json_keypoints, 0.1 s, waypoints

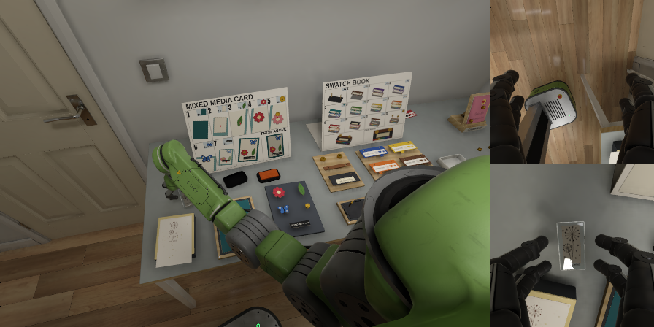R 608 -40 870, 23 -2 -97, -5 -100 0, 57, tips 18 -37 147, 18 36 146, -18 37 146, -18 -37 146. L 363 511 985, 8 3 -100, 93 -37 6, 126, tips 18 74 147, 18 -74 147, -18 -74 147, -18 74 147. Base. Head -27 51. Camera 101 -33 1583, 56 -29 -78, -45 -89 0
{"right": {"points": [580.1, -37.9, 987.0, 610.2, -1.4, 870.2, 606.0, -78.1, 870.5], "thumb": [18.4, -36.8, 146.8], "index": [18.4, 36.1, 146.1], "middle": [-18.4, 37.0, 146.4], "ring": [-18.4, -37.0, 146.4]}, "left": {"points": [353.8, 507.0, 1105.0, 431.0, 483.9, 989.9, 295.7, 538.2, 980.9], "thumb": [18.4, 74.0, 146.6], "index": [18.4, -74.1, 146.5], "middle": [-18.4, -74.1, 146.5], "ring": [-18.4, 74.1, 146.5]}, "base": [0.0, 0.0, 0.000], "head": [-0.470, 0.890]}

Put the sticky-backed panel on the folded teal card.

{"right": {"points": [580.9, -38.1, 996.3, 610.5, -4.9, 879.4, 606.7, -75.7, 879.8], "thumb": [18.3, -30.8, 146.8], "index": [18.4, 31.1, 146.1], "middle": [-18.4, 32.0, 146.4], "ring": [-18.4, -32.0, 146.3]}, "left": {"points": [353.8, 506.5, 1105.1, 431.1, 483.5, 990.1, 295.8, 537.8, 981.0]}, "base": [-0.2, 0.6, 0.001]}
